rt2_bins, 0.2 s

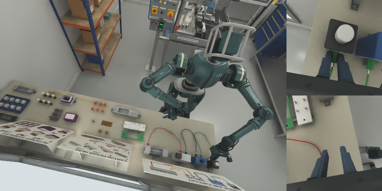R 367 -231 134, 0 -43 -90, -100 0 1, 27. L 603 187 54, 43 -3 -90, -1 -100 3, 15. Base. Camera 813 -428 1099, -52 0 -85, -18 98 10

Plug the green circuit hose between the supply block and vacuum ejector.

0 128 128 128 128 128 128 193 128 128 128 128 129 128 195 128 128 128
